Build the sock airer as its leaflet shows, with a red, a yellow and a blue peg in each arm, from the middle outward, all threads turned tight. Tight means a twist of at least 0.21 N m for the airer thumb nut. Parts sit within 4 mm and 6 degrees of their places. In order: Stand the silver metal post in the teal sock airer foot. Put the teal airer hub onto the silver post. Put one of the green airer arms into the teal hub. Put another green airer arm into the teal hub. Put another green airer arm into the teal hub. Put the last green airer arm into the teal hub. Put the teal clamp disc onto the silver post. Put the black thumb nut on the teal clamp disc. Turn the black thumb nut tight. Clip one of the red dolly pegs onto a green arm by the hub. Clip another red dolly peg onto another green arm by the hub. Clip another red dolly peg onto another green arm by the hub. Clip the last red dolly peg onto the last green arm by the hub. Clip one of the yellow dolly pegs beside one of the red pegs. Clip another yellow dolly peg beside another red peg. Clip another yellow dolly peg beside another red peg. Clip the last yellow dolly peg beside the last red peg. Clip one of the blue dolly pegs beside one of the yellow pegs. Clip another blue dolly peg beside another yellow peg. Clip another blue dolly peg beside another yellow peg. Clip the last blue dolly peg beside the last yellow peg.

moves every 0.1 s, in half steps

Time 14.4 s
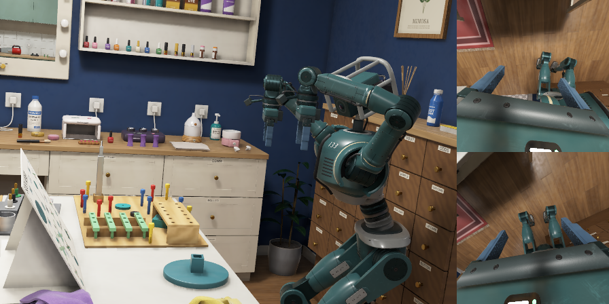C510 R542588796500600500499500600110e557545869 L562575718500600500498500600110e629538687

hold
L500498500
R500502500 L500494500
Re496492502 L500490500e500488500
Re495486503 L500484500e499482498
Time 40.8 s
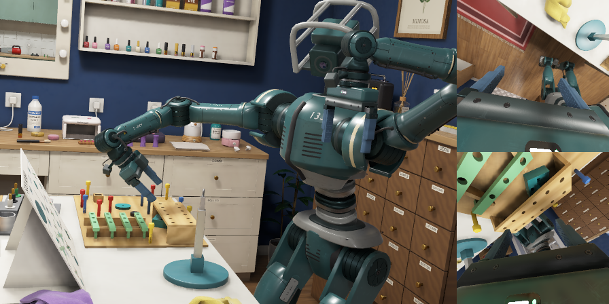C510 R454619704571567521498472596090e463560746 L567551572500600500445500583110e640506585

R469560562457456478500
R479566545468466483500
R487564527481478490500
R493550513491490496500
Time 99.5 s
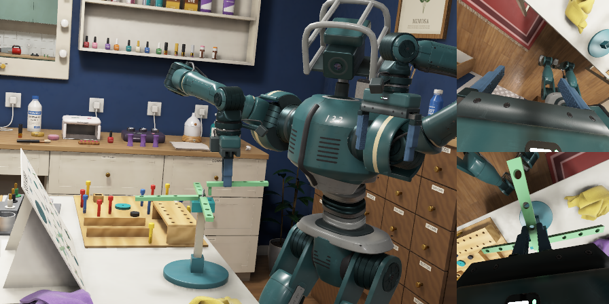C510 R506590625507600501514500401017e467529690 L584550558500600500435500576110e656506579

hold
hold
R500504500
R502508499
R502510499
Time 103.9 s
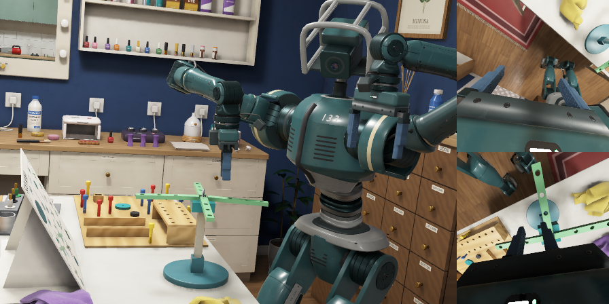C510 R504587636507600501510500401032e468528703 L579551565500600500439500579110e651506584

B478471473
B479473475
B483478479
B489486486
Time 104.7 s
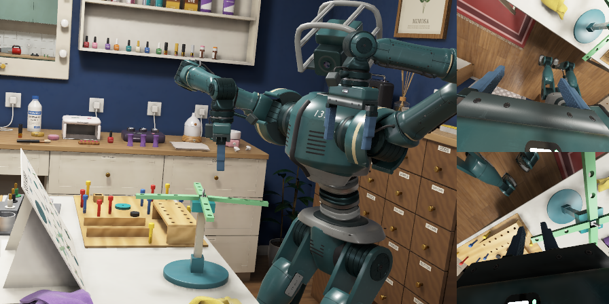C510 R501587660507600500502500400032e471529730 L569551583500600500446500584110e643506595

hold
hold
hold
R490504512500500500538
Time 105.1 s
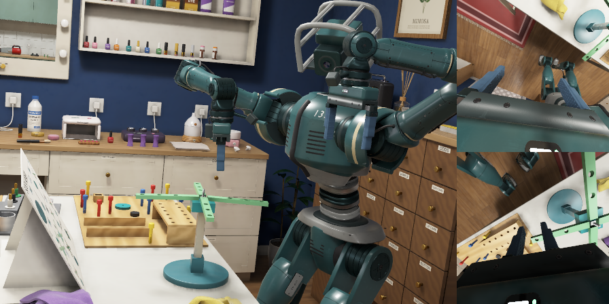C510 R501587660507600500502500400032e471528730 L569550583500600500446500584110e643506595

R478508527
R460516548
R445522568501500502500
R437524581499498503500
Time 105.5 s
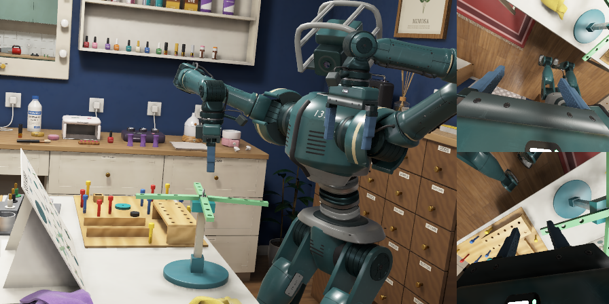C510 R493590670506600500501500400061e470532742 L569551583500600500446500584110e643506595

R429526588499498503500
R426528591
R426530591501500502500e522528597
R426528591
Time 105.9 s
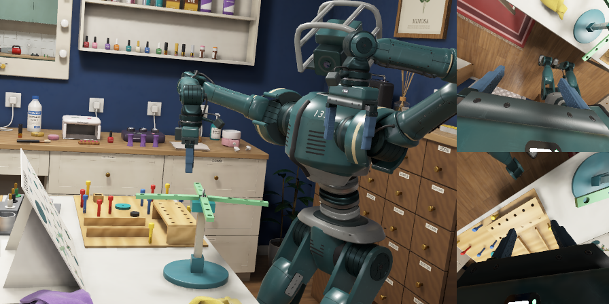C510 R477597690505600500502499400070e472539765 L569550583500600500446500584110e643506595

R426528591502498504500
R424530592
R426528591
R424528592499500503500
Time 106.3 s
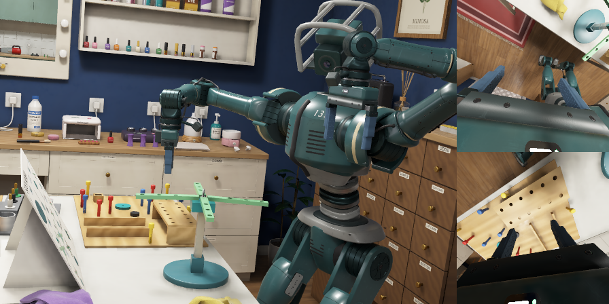C510 R460603710504600500503500400070e480546782 L569551583500600500446500584110e643506595

R426528591500500504500
R428528590
R424528592
R424530592500498504500
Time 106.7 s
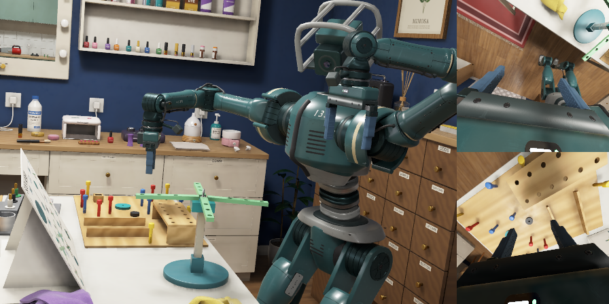C510 R444609730503600500503500400070e486551791 L569550583500600500446500584110e643506595

R426532591
R430542585
R434556580501500502500e496502497 Le498500501
R444570566
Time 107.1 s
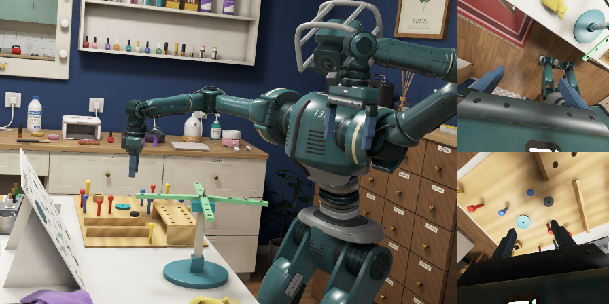C510 R430617747502600500504500400070e488553793 L569550583500600500446500584110e643506595

R455576551
R472578533
R487568514
R495552503
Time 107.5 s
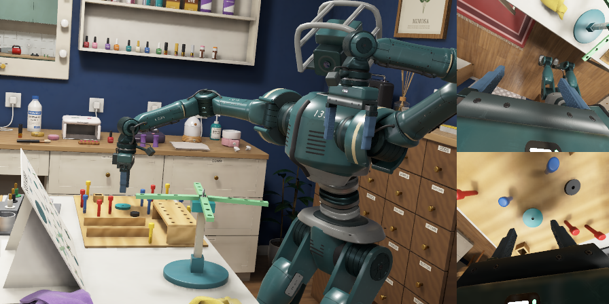C510 R422635758501600500504500400070e485555789 L569550583500600500446500584110e643506595

R499532498499500503500
R501516497
R501504497501500502500
R499500498
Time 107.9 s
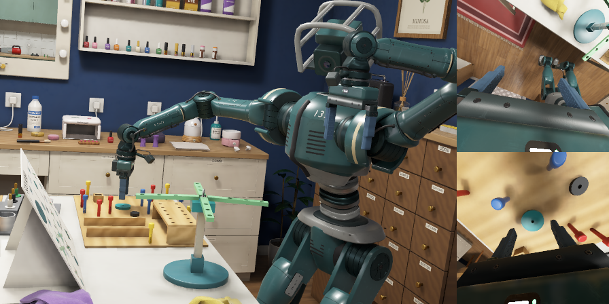C510 R422640758500600500504500400070e484556789 L569550583500600500446500584110e643506595

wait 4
R499500498
hold
hold
hold
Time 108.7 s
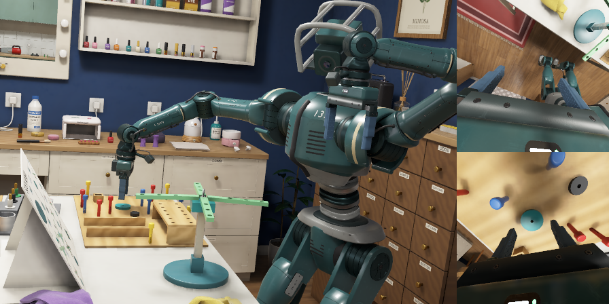C510 R421640757500600500504500400070e484556788 L569550583500600500446500584110e643506595

R501512502
R503526501
R504534503
R501534502
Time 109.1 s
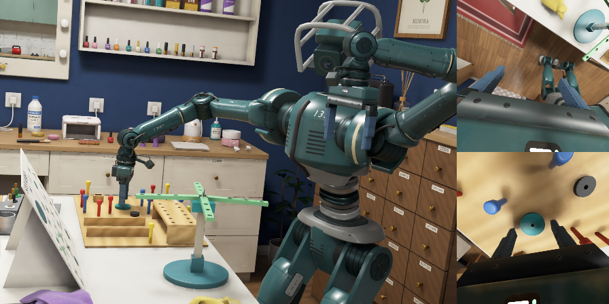C510 R422645758500600500504500400070e483558787 L569550583500600500446500584110e643506595

R501530502
R500522500
R500512500
hold
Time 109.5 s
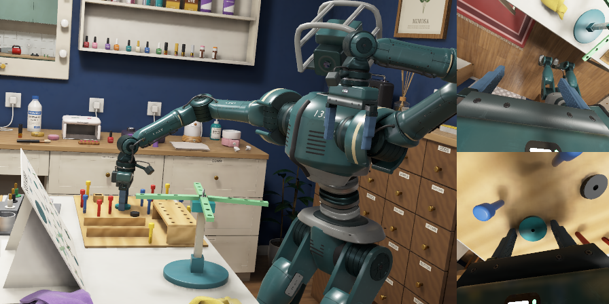C510 R422649758500600500504500400070e482559786 L569550583500600500446500584110e643506595

hold
R500500500500500500460
R500500500500500500460
R500500500500500500460
R500500500500500500460
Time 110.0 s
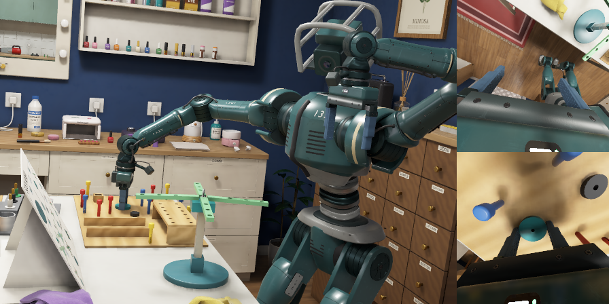C510 R422649758500600500505500400053e482559786 L569550583500600500446500584110e643506595

R500500500500500500490
R500500500500500500490
R500500500500500500490
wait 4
R500482500
R502460499
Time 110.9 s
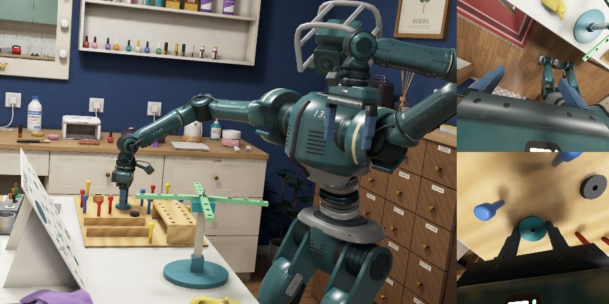C510 R422648758500600500504500400053e483559787 L569551583500600500446500584110e643506595

R507434492500498500500
R514414479
R525406457499496498500
R539408436499494498500
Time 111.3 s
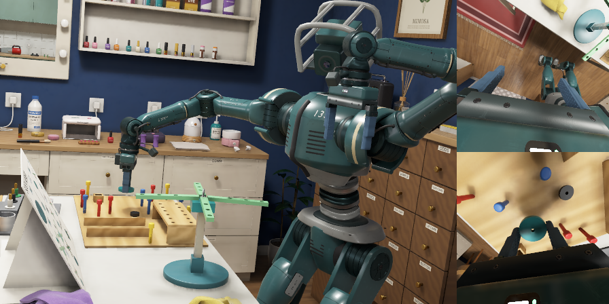C510 R425630753500600500506500400053e487555791 L569550583500600500446500584110e643506595

R549420422502494499500e504480503
R556430409502494499500e493480490
R558442404499492498500e486482482
R562450399499492498500
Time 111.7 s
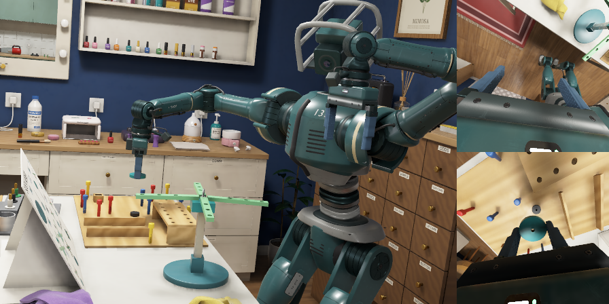C510 R437615734499600500511500401053e486551791 L569551583500600500446500584110e643506595

R564456398499492498500
R563460397499492498500
R564462394499492498500
R563464397499492498500e464466436
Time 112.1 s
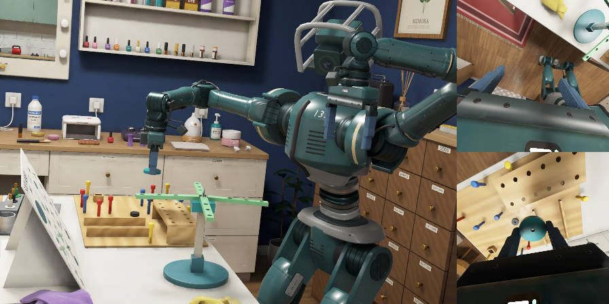C510 R451605711500600500517500401053e479547781 L569550583500600500446500584110e643506595

R565464396499492498500e464464428
R565464396500492500500e466468418
R565468396500490500500e469472412
R565468393499490498500e474470405
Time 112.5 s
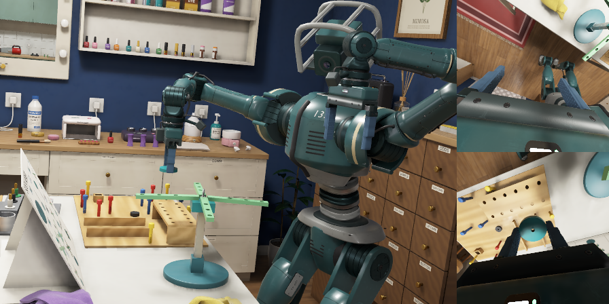C510 R465598688500600501524501403053e472539763 L569551583500600500446500584110e643506595

R564470394499492498500e481470399
R563472397498492501500e490470396
R565474396498492501500
R566474395499492498500
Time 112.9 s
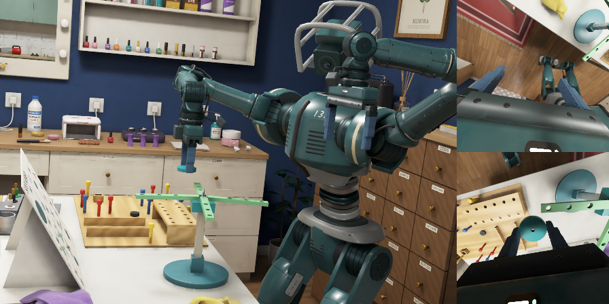C510 R478592668500600500529500404053e469533739 L569551583500600500446500584110e643506595

R565476396499492498500
R565480396499492498500
R563482397498490501500
R558488404498492501500
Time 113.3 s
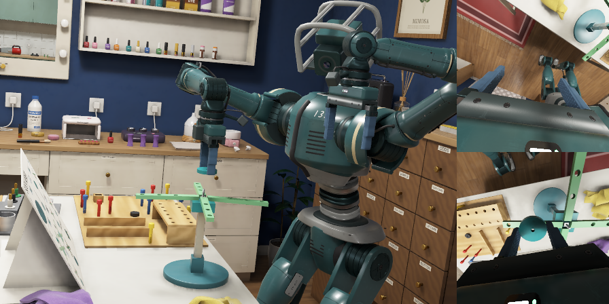C510 R494586642500600501536500407053e475530714 L569550583500600500446500584110e643506595

R550496419498494501500
R537504437500496500500
R521512462
R509518482497498499500
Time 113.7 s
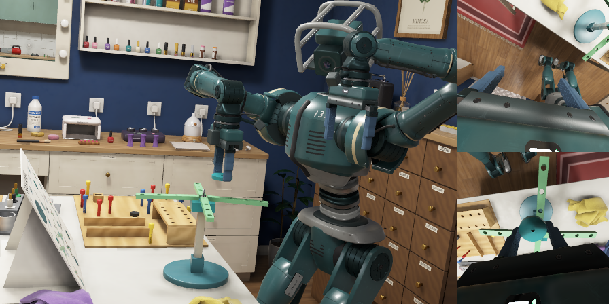C510 R503586628500600501539501408053e481530699 L569551583500600500446500584110e643506595

R502514495
hold
hold
hold
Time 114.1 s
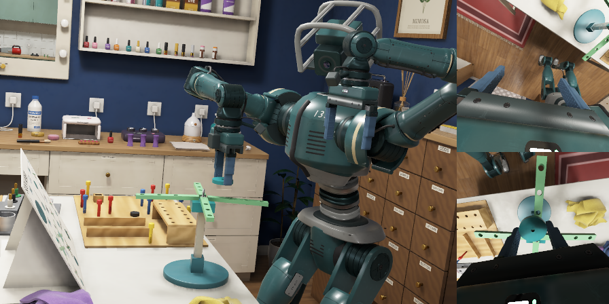C510 R503589627501600500540499408053e481531699 L569550583500600500446500584110e643506595

R486502494
R471504488
R460506485
R457508482
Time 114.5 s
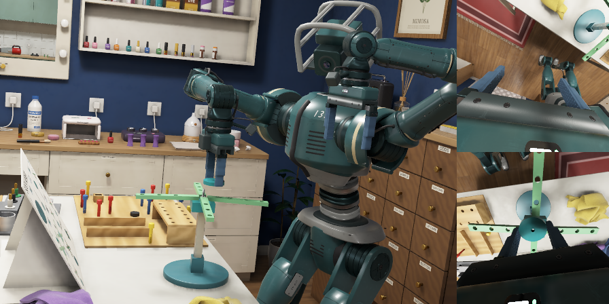C510 R497590624501600500540499408053e481533698 L569550583500600500446500584110e643506595

R463508486
R475508491
R486506496
hold
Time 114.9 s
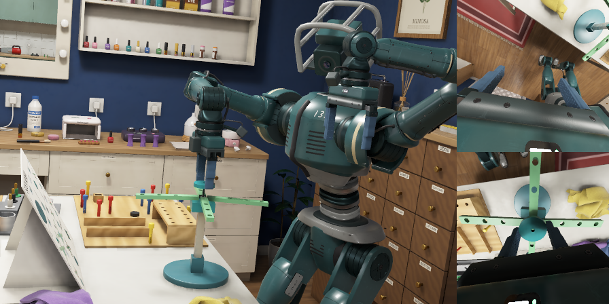C510 R492591622501600500540499408053e481535697 L569550583500600500446500584110e643506595

hold
hold
R500502500
R501506502
R501510502
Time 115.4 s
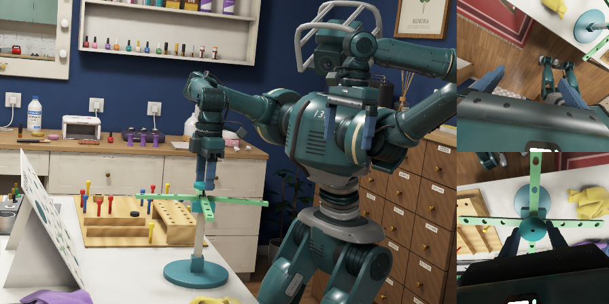C510 R492592623500600500540499408053e481535697 L569550583500600500446500584110e643506595

R500510500
R502512499
R502512499
R500512500
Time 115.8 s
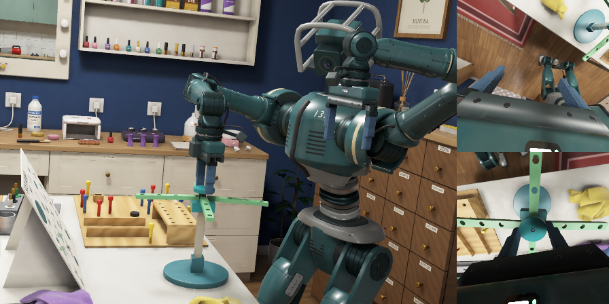C510 R492594622500600500540499408053e481536697 L569550583500600500446500584110e643506595

R500510500
R500510500
R500510500
R500508500
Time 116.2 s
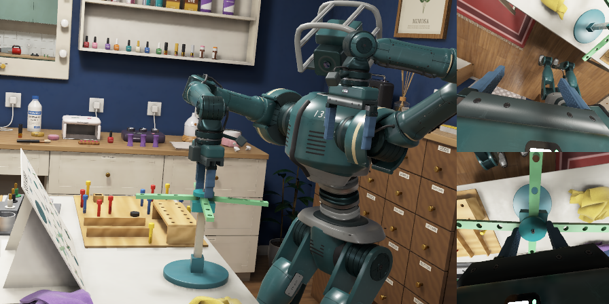C510 R492597622501600500540499408053e481537697 L569550583500600500446500584110e643506595

hold
hold
hold
R500500500500500500513
hold
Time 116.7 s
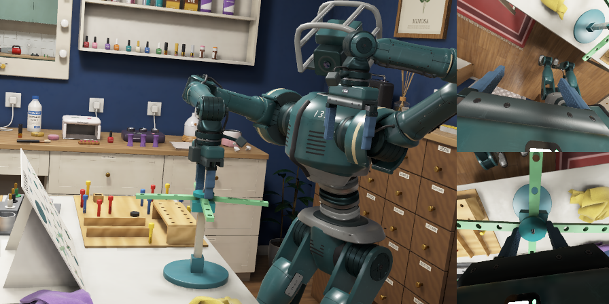C510 R492597622500600500540499408057e481538697 L569550583500600500446500584110e643506595

hold
hold
hold
hold
R500484500
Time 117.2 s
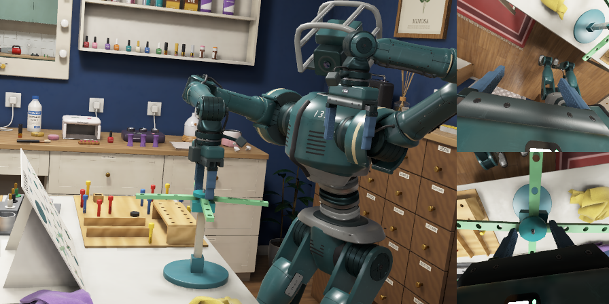C510 R492597623501600500540500408066e481538697 L569550583500600500446500584110e643506595

R498466501500500500480
R496456509500496500500
R491456521500492500500
R480464543500484500500
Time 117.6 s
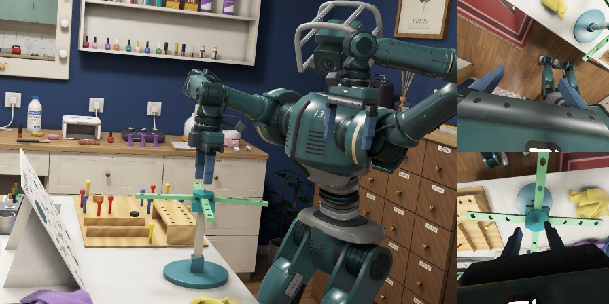C510 R491588626500600499544499410046e480534700 L569551583500600500446500584110e643506595

R468478567501474502500
R455496590501466502500e463492588
R448510602500462500500
R446520608502460499500
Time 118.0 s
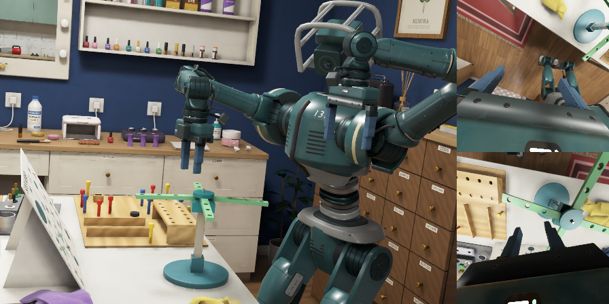C510 R480588646500600499566500425046e472532718 L569550583500600500446500584110e643506595

R447526605502460499500
R445530606500460500500
R445532606500460500500
R446534608503460501500
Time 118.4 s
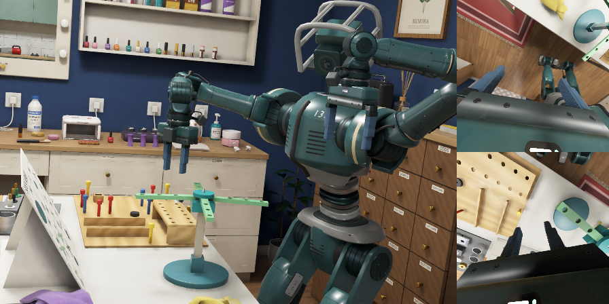C510 R468594670500600499586499449046e468539742 L569550583500600500446500584110e643506595

R449534604503460501500
R449536604501460502500e517520595
R448538602501462502500
R448538602500462500500
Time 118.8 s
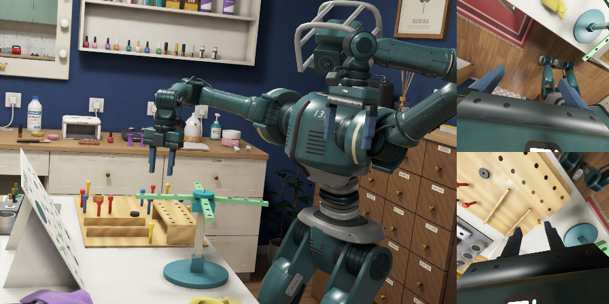C510 R457602692500600500597500476046e471544764 L569550583500600500446500584110e643506595

R448542602502460499500
R448544602503460501500
R450544601501460502500
R450552599501462502500
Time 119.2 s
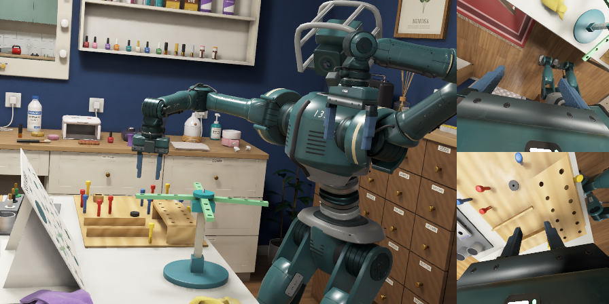C510 R445612715500600500600500506046e478550780 L569550583500600500446500584110e643506595

R452560593501464502500
R457570582500468500500
R466578568500474500500
R477578546501484502500
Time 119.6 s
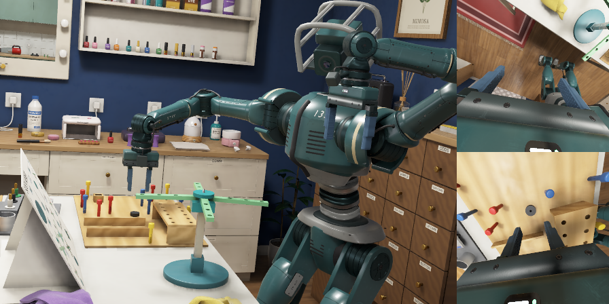C510 R437628732500600500596500527046e483555788 L569550583500600500446500584110e643506595

R487566523501492502500e496506497
R495548507
R498530501500498500500
R503516501
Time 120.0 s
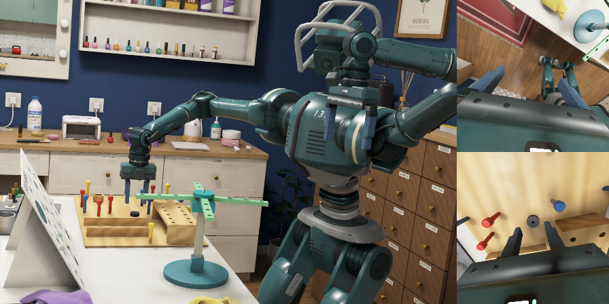C510 R436638734500600500595500530046e482557786 L569551583500600500446500584110e643506595

R500504500
hold
hold
R501514497
R501528497
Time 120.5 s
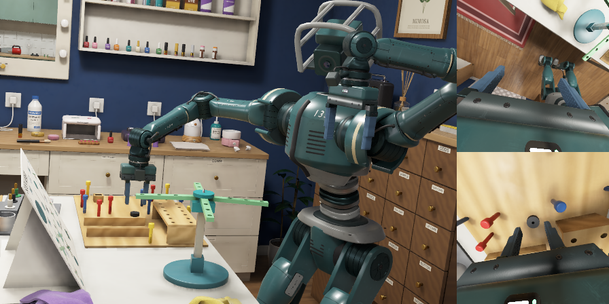C510 R436639733500600500595500530046e482557786 L569550583500600500446500584110e643506595

R500536500
R500536500
R500532500
R500522500
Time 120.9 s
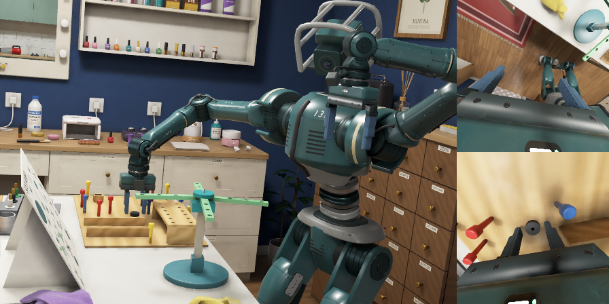C510 R436647733500600500595500530046e481559784 L569550583500600500446500584110e643506595

R500512500
hold
hold
R500500500500500500460
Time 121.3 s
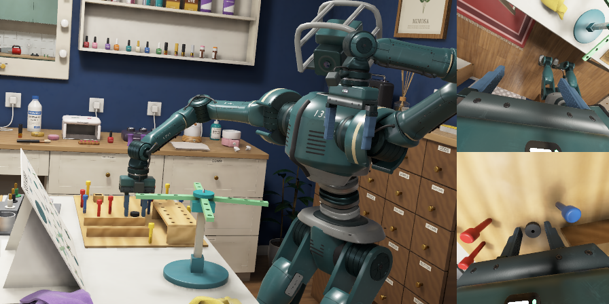C510 R436649733500600500595500530046e480560783 L569550583500600500446500584110e643506595

R500500500500500500460
R500500500500500500460
R500500500500500500465
hold
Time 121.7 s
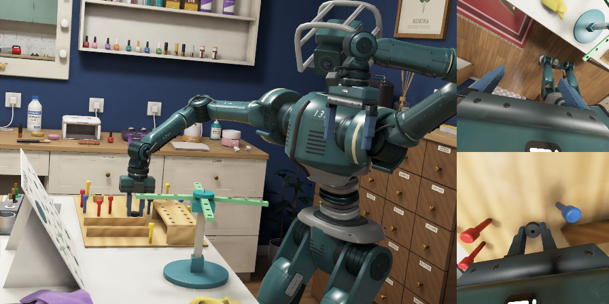C510 R436649733500600500595500530028e480560783 L569550583500600500446500584110e643506595

hold
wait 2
R500484500
R502462499
R503436494500496500500
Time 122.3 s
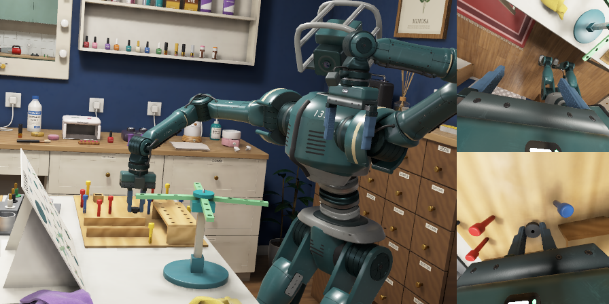C510 R436643733500600500595500531028e481559785 L569550583500600500446500584110e643506595

R507418483500490500500
R516410462500478500500
R527410440500464500500
R535420420502454499500e480476470
